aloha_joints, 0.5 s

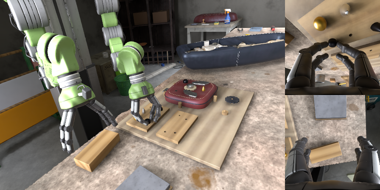R joints 17 -29 75 79 130 134 -152, 481 -322 135, 31 -9 -94, -10 -99 7, 126, tips 18 -74 147, 18 74 147, -18 74 147, -18 -74 147. L joints -35 6 31 79 137 119 57, 515 -94 50, 30 -15 -94, 45 89 0, 21, tips 19 18 146, 18 -19 146, -18 -18 146, -18 18 146. Torso joints 750. Base. Camera 899 -543 472, -59 66 -47, 78 61 -12
[-0.615, 0.109, 0.537, 1.380, 2.387, 2.079, 0.998, 0.16, 0.019, 0.018, 0.146, 0.018, -0.019, 0.146, -0.018, -0.018, 0.146, -0.018, 0.018, 0.146, 0.302, -0.504, 1.310, 1.375, 2.277, 2.339, -2.652, 1.00, 0.018, -0.074, 0.147, 0.018, 0.074, 0.147, -0.018, 0.074, 0.147, -0.018, -0.074, 0.147, 0.750, 0.000, 0.000, 0.000]

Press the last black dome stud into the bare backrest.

[-0.615, 0.109, 0.537, 1.380, 2.387, 2.079, 0.999, 0.17, 0.019, 0.018, 0.146, 0.018, -0.019, 0.147, -0.018, -0.011, 0.147, -0.018, 0.011, 0.147, 0.302, -0.505, 1.310, 1.375, 2.277, 2.339, -2.652, 1.00, 0.018, -0.074, 0.147, 0.018, 0.074, 0.147, -0.018, 0.074, 0.147, -0.018, -0.074, 0.147, 0.750, 0.000, 0.000, 0.000]
